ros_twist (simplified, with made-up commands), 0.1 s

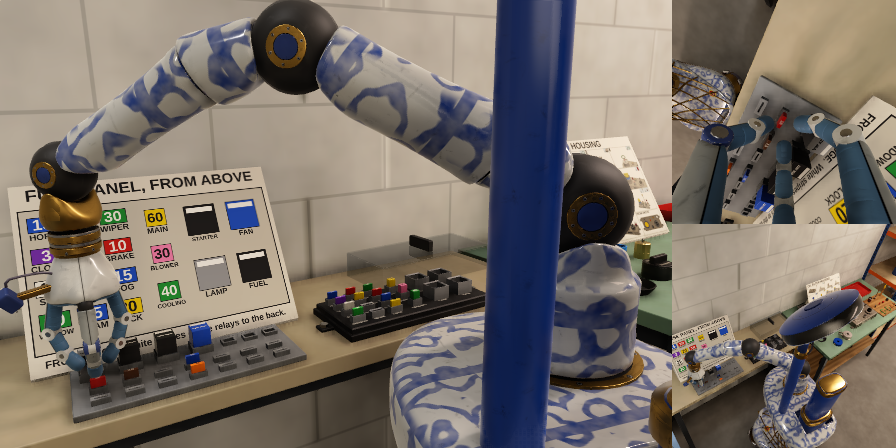R 313 531 56, 0 -1 -100, 98 20 0, 25, tips 0 -21 147, 18 10 146, -18 10 146. Base. Camera -384 394 376, 94 -27 -22, -29 -96 -3

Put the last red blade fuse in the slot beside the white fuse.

twist: {linear: {x: 0.001, y: -0.009, z: -0.064}, angular: {x: 0.00, y: 0.00, z: 0.00}}
gripper: {position: 0.020}
thumb: {thumb_x: 0.000, thumb_y: 0.046, thumb_z: 0.001}
index: {index_x: -0.033, index_y: -0.019, index_z: -0.002}
middle: {middle_x: 0.041, middle_y: -0.018, middle_z: -0.002}
cmd_vel: {linear: {x: 0.000, y: 0.000}, angular: {z: 0.00}}
